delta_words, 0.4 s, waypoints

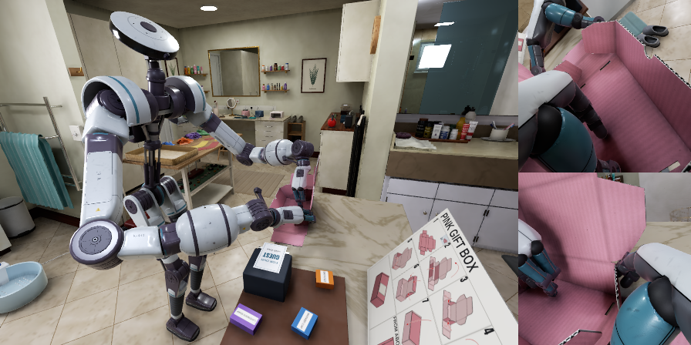R 117 554 822, 9 71 69, 100 -9 -3, 119, tips 21 -25 145, 28 147 144, 6 141 148. L 191 557 983, 20 98 5, 30 -11 95, 18, tips 21 -33 153, 22 -88 155, 9 -54 93. Base. Camera 585, -1 38 93, 100 3 0

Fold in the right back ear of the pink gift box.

R left 5 down 7 away 19 tipaway 12 cw 8 tipright 4t500499500i506493503m500500500 L left 3 down 18 near 1 tipaway 2 open 10t499500500i498479501m500500500 B500500500
